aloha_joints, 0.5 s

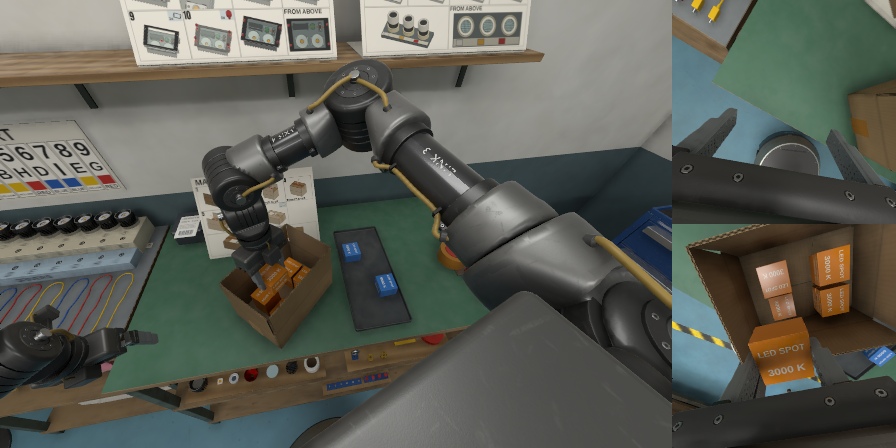R joints 102 5 -114 95 -68 15 -29, 490 -65 241, -8 -4 -100, 46 -89 -1, 57. L joints 101 44 -124 124 -53 -23 -18, 485 269 202, 31 -10 -94, -3 -99 10, 110. Torso joints 857. Base. Head -29 45. Camera 121 -40 755, 61 -34 -71, -49 -87 0
[1.759, 0.770, -2.159, 2.161, -0.918, -0.409, -0.318, 1.00, 1.789, 0.089, -1.995, 1.661, -1.188, 0.260, -0.498, 0.52, 0.857, 0.000, 0.000, 0.000, -0.510, 0.790]

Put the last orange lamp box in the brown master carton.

[1.759, 0.772, -2.159, 2.162, -0.918, -0.410, -0.318, 1.00, 1.613, 0.051, -2.079, 1.542, -1.109, 0.132, -0.564, 0.44, 0.857, 0.000, 0.000, 0.000, -0.509, 0.790]
